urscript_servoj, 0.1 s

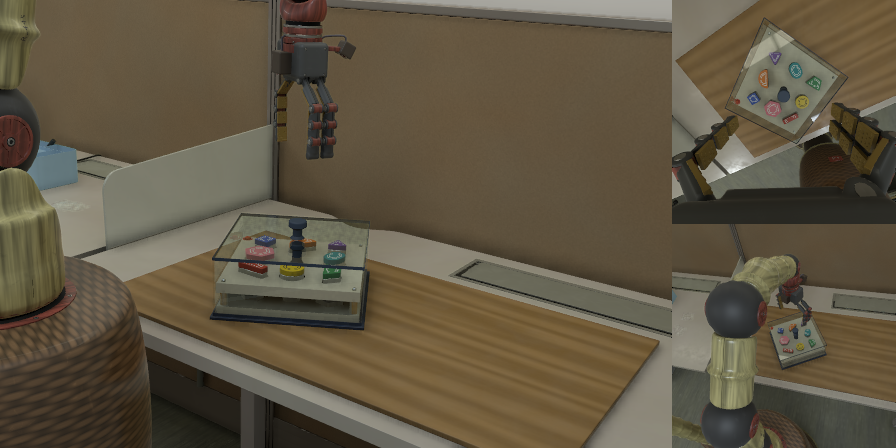R joints -19 10 27 88 0 55 -154, 571 188 273, -1 -1 -100, -12 -99 1, 132. Torso joints 201. Base. Camera -144 -891 564, 57 76 -31, 81 -58 4
servoj([-0.3343, 0.1744, 0.4725, 1.5335, -0.0033, 0.9645, -2.6875])
rq_move(0)
set_torso([0.201])
set_base([0.000, 0.000, 0.0000])

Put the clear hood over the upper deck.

halt
